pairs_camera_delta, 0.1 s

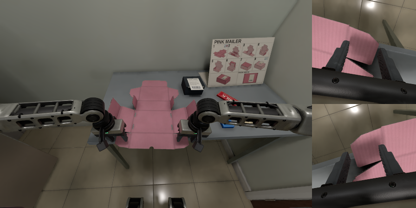R 132 157 490, -12 66 75, -99 -8 -9, 54. L -166 156 491, 12 66 74, -99 7 9, 54. Base. Head 0 49. Camera 513, 0 -66 -75

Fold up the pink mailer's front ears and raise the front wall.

R: position x=+7 y=+15 z=+17 rotation rx=+0.0 ry=-0.5 rz=+0.4 | L: position x=-7 y=+15 z=+17 rotation rx=+0.0 ry=+0.4 rz=-0.5 | base forward=+0 left=+0 turn_left=+0.0
